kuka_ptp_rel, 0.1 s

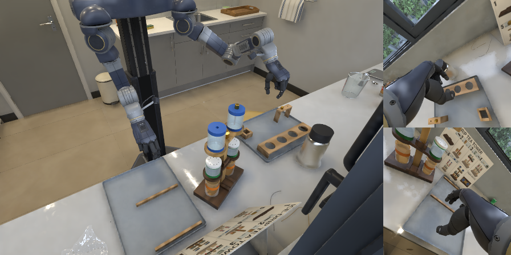R joints -57 11 65 111 -3 -79 -13, 464 -201 163, 0 0 -100, 100 2 0, 72, tips 15 3 124, 24 90 125, 7 90 125, -10 40 66, -22 39 59. L joints 49 60 -49 84 37 -86 19, 597 343 317, 1 0 -100, -99 -16 -1, 20, tips 15 -22 124, 15 -71 125, 7 -44 74, -10 -41 66, -22 -39 60. Torso joints 700. Base. Camera 1078 -390 800, -65 41 -64, 54 84 -1

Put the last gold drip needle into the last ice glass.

R: GRIP(72.2)
L: PTP_REL {A1 2.74, A2 -2.27, A3 0.04, A4 -0.62, A5 -1.06, A6 1.87, A7 -1.73}
L: GRIP(19.9)
